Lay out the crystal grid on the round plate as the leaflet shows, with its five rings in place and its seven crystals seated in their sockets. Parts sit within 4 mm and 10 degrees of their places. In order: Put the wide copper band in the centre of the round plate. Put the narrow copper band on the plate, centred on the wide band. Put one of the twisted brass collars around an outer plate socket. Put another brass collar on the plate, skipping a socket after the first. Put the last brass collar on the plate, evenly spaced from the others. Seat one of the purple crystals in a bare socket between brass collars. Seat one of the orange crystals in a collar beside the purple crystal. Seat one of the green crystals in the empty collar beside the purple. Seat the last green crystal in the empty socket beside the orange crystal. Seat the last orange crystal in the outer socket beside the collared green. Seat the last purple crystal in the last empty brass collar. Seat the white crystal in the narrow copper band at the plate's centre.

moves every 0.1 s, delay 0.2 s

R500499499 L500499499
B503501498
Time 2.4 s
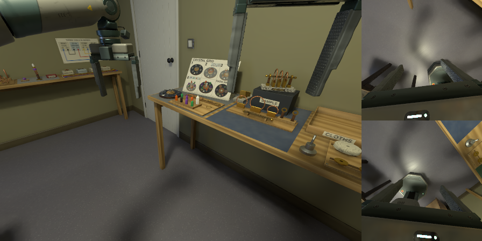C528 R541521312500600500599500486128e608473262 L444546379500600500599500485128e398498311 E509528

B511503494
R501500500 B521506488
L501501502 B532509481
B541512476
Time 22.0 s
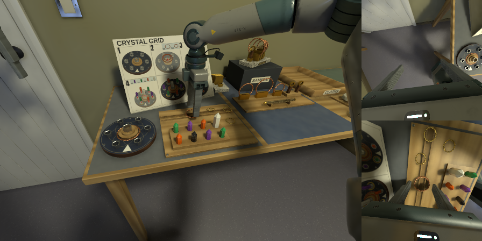C538 R513585372500600500522500402072e585499329 L371541344500600500597500522128e366497262 E488538

R501512499
R501509499
R501505499
hold
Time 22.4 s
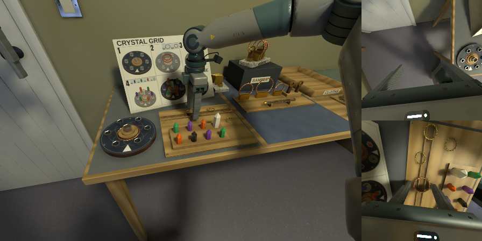C538 R513589372500600500522500402072e585501330 L371541344500600500598500522128e366497262 E488538

hold
hold
R501500499500500500460
R501500499500500500460
R501499499500500500460
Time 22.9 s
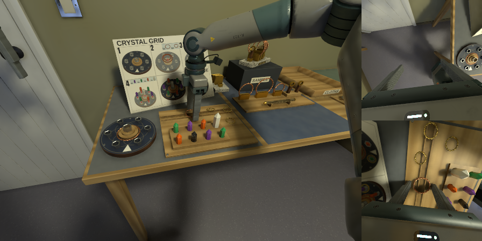C538 R513590372500600500522500402072e585501330 L371541344500600500598500522128e366497262 E488538

R501499499500500500490
R501499500500500500490
R501499500500500500490
hold
R500499499
hold
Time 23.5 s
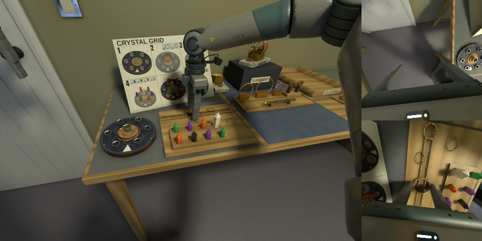C538 R513590372500600500522500402059e585501331 L371541344500600500598500522128e366497262 E488538

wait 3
R501491499
R500481498
R494466496
R485456491e485480491
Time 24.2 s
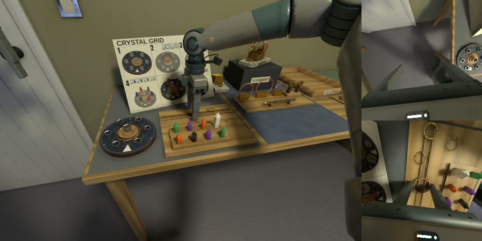C538 R513589372500600500522500402059e585500330 L371541344500600500598500522128e366497262 E488538

R469454484
R455460477
R443472471
R437483467e448485497
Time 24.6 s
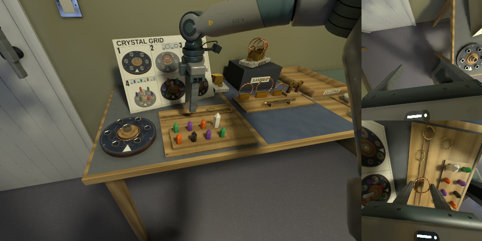C538 R505574368500600500522500402059e579493327 L371541344500600500598500522128e366497262 E488538

R434491466500500500500
R433496465
R433500465
R433504465e441499496
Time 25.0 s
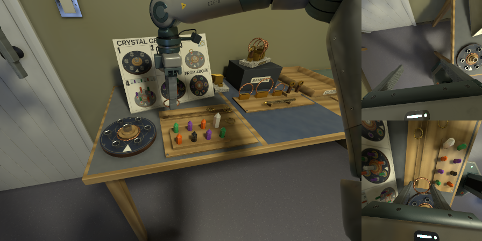C538 R484570357501600500522500402059e562488326 L371541344500600500597500522128e366497262 E488538

R437511467e442502496
R442517470
R455524476
R469527483
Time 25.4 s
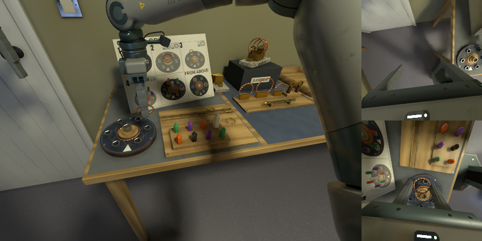C538 R466572348501600500522500402059e543488324 L371541344500600500598500522128e366497262 E488538

R483527490
R493524495
R498517498
hold
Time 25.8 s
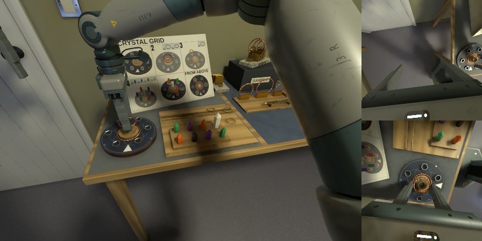C538 R455582342500600500522500402059e536492325 L371541344500600500597500522128e366497262 E488538

hold
R501500499
hold
hold
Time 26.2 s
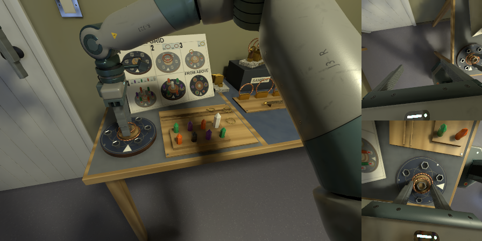C538 R455584342500600500522500402059e535493325 L371541344500600500598500522128e366497262 E488538

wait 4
R501502499
R501505499
R501508499
R501508500
R501506500
